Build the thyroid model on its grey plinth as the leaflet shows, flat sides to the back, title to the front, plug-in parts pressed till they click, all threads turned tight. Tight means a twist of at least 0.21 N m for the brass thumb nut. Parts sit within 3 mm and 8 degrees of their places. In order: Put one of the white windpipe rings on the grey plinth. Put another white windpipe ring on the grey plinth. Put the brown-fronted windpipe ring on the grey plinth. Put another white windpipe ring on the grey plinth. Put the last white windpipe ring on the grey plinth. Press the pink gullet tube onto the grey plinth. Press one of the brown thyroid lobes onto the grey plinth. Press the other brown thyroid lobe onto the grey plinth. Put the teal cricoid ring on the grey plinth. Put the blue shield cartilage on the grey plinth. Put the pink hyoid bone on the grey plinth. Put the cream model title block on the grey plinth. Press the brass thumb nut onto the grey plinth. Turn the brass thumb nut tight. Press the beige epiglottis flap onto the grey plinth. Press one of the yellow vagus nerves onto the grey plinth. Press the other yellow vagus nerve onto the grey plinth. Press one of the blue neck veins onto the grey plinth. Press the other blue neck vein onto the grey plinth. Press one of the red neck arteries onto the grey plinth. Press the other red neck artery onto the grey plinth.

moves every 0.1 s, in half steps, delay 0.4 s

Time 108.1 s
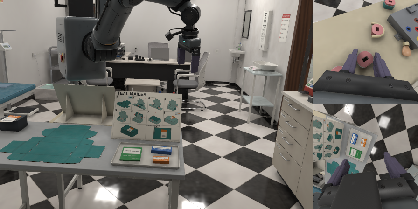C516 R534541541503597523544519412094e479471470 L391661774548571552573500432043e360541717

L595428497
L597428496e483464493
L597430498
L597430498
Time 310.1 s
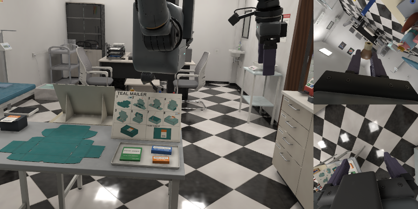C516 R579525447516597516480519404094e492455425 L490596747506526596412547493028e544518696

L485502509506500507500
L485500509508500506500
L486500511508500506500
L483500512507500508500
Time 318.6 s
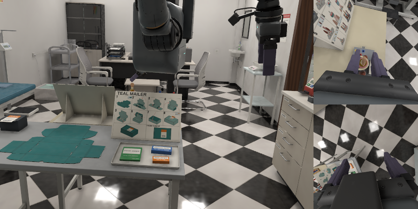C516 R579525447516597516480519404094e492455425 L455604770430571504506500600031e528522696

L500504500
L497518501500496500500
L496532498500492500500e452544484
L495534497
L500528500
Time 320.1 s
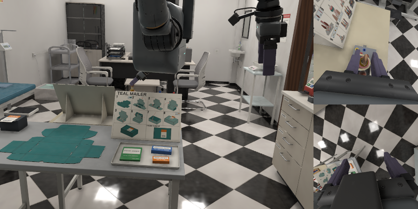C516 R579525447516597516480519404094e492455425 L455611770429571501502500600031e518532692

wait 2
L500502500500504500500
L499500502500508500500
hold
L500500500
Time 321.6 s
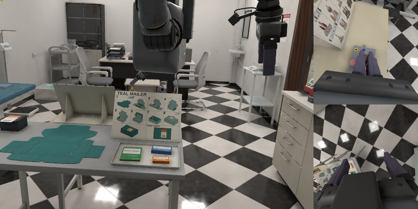C516 R579525447516597516480519404094e492455425 L455611771429571503505501600010e520531693

L500498500
L500496500
hold
hold
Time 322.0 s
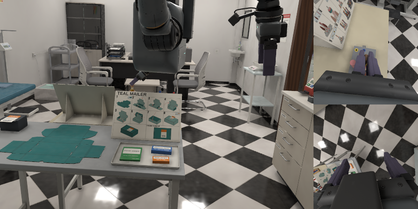C516 R579525447516597516480519404094e492455425 L455611771429570502505501600011e517533692

hold
L499494502500500500514
hold
hold
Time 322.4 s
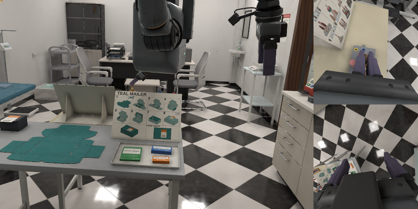C516 R579525447516597516480519404094e492455426 L455611771430571504505500600011e520531693

hold
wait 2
L501500498
L508488502
L521474503500502500500
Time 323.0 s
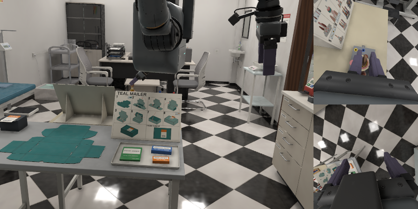C516 R579525447516597516480519404094e492455425 L454611771429571504505500600022e520530693

L553482505497506497500
L584498508494510489500
L603510510492516483500
L612516510490522480500
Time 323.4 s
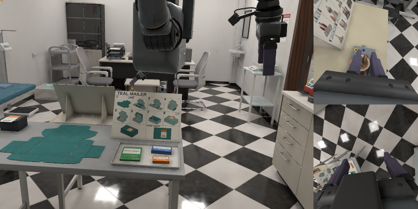C516 R579525447516597516480519404094e492455425 L455609771430571504505500600025e522529694

L617520510489526475500
L616520512492528474500
L616522512494528475500
L616524512494530475500
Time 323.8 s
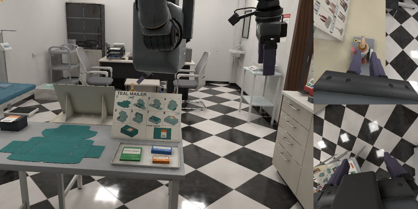C516 R579525447516597516480519404094e492455425 L472608772436576507514503599025e535521696

L608524510495528478500
L600524509497524483500
L583526507498518486500
L563528507500512491500
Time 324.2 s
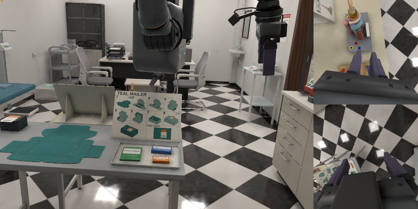C516 R579525447516597516480519404094e492455425 L498612775453587513535505594025e544513696

L536530503500506496500
L513528500
L500516500501502498500
hold
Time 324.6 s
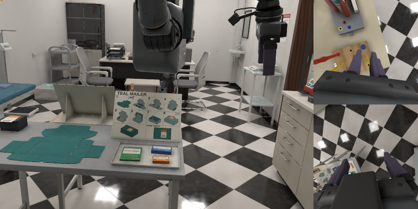C516 R579525447516597516480519404094e492455425 L519618777469593518552501585025e546512696

hold
L499514502
L499530502
L501540498
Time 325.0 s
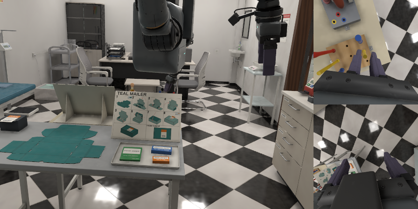C516 R579525447516597516480519404094e492455425 L524623777471594519555500584025e545516696

L503540499
L500532500
L500522500500500500475
hold
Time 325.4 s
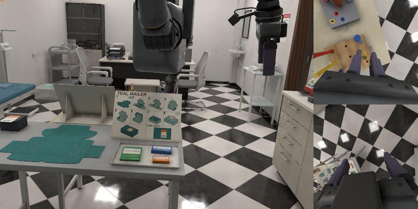C516 R579525447516597516480519404094e492455425 L524626777472594519555500583025e544520695

L500502500
hold
hold
hold
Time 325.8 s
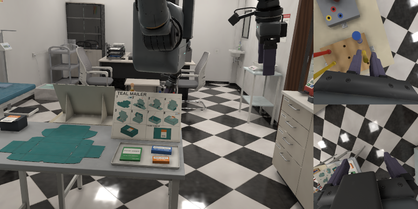C516 R579525447516597516480519404094e492455425 L524633777472594519555500583025e541529694

L500498500
L500488500
L500474500
L499466502
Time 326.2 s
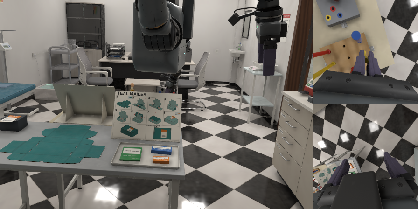C516 R579525447516597516480519404094e492455425 L524634777472594519555500583011e541529694

L496462498
L484458477
L473458454
L452472427
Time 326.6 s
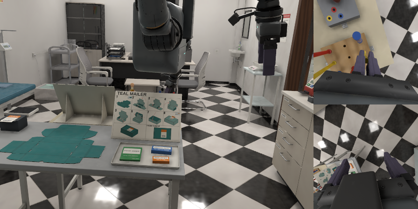C516 R579525447516597516480519404094e492455425 L524631777472594519555500584011e542525694

L430488408
L408496418
L392496443
L384498479
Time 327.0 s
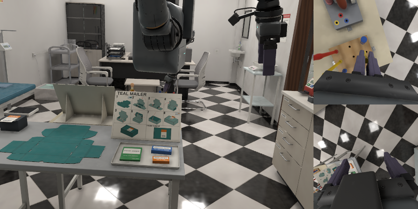C516 R579525447516597516480519404094e492455425 L521622772472594519555499583011e548510696

L385500506
L404508517
L427518515
L458526509
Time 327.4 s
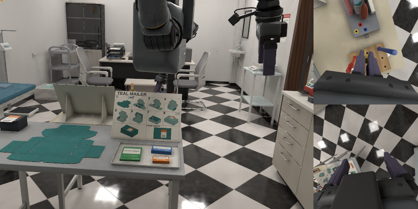C516 R579525447516597516480519404094e492455425 L502620756472594519555500583011e550502695

L485528504
L499518502
hold
hold
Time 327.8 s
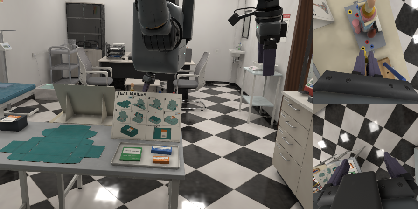C516 R579525447516597516480519404094e492455425 L480622758472594518555500584011e540515696

hold
L500506500499506497500
L500512500498512495500
L498514499499514493500
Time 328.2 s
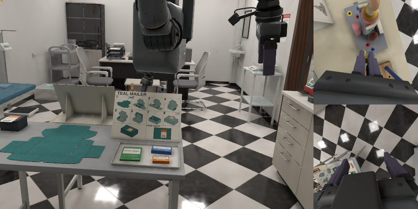C516 R579525447516597516480519404094e492455425 L478626759472594519555500583011e537519696

L500512500501514494500
L500512500500508496500
L500512500
L500514500
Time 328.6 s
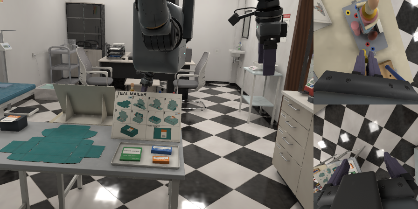C516 R579525447516597516480519404094e492455425 L478627759474595519559500581011e536520696

L501518498
L501518498
hold
hold
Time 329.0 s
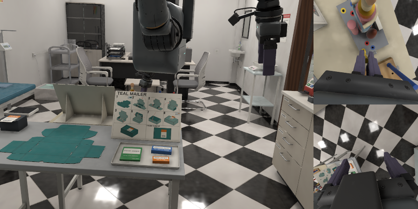C516 R579525447516597516480519404094e492455425 L478630759479596521564498577011e533523696

L503506495
L504496495502498501500
L507494494502488505500
L504494495502478510500
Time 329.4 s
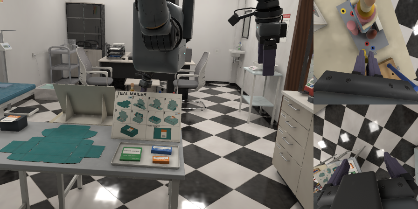C516 R579525447516597516480519404094e492455425 L478630760479596520564498577011e532523696

L503496497500484509500
hold
hold
hold
